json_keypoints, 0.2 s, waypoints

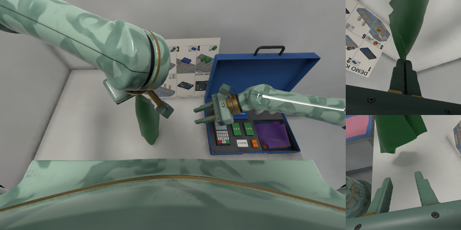R 335 -99 192, -1 81 -58, 100 2 1, 39. L 329 106 362, 42 28 -86, -56 83 0, 1. Base. Head 0 63. Camera 96 0 669, 45 0 -89, 0 -100 0
{"right": {"points": [336.3, -196.2, 262.0, 305.0, -99.2, 192.2, 364.4, -98.0, 192.5]}, "left": {"points": [279.0, 73.1, 465.4, 323.4, 115.2, 361.6, 335.2, 97.6, 361.7]}, "base": [0.0, 0.0, 0.000], "head": [-0.001, 1.100]}

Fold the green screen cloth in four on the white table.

{"right": {"points": [336.4, -196.1, 262.0, 305.1, -99.0, 192.1, 364.4, -97.8, 192.5]}, "left": {"points": [278.2, 80.1, 465.9, 327.4, 114.7, 361.5, 336.1, 96.7, 361.6]}, "base": [-0.1, 0.1, 0.001]}
